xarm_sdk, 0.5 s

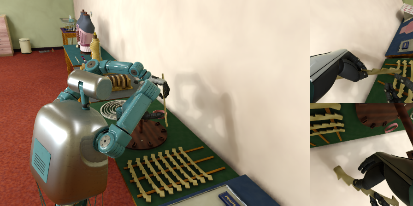R 530 -149 287, 54 -81 24, 78 37 -50, 32, tips 15 23 124, 21 70 125, 4 70 126. L 575 -128 389, 19 -33 -93, -54 75 -38, 3, tips 15 -37 125, 21 -55 126, 4 -56 126. Base. Camera -361 -962 950, 65 62 -44, 71 -71 4
right.set_servo_cartesian([529.7, -149.0, 286.8, -64.5, 56.2, -124.6])
right.set_gripper_position(288)
right.move_thumb(15.0, 22.8, 124.5)
right.move_index(21.0, 70.5, 125.1)
right.move_middle(4.2, 70.1, 125.7)
left.set_servo_cartesian([575.5, -128.3, 389.0, -157.9, -2.1, -145.1])
left.set_gripper_position(27)
left.move_thumb(15.1, -37.4, 124.5)
left.move_index(21.5, -55.3, 126.1)
left.move_middle(3.6, -55.7, 126.0)
base.move(0.0, 0.0, 0.0)

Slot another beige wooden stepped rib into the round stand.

right.set_servo_cartesian([547.6, -170.8, 252.7, -94.5, 70.3, -162.2])
right.set_gripper_position(285)
right.move_thumb(14.9, 23.5, 124.1)
right.move_index(21.0, 69.8, 125.1)
right.move_middle(4.2, 69.6, 125.7)
left.set_servo_cartesian([558.3, -83.9, 486.5, -148.0, -10.7, -156.3])
left.set_gripper_position(0)
left.move_thumb(15.2, -41.3, 123.4)
left.move_index(21.0, -52.5, 124.5)
left.move_middle(3.7, -54.5, 125.5)
base.move(0.1, 0.0, 0.0)
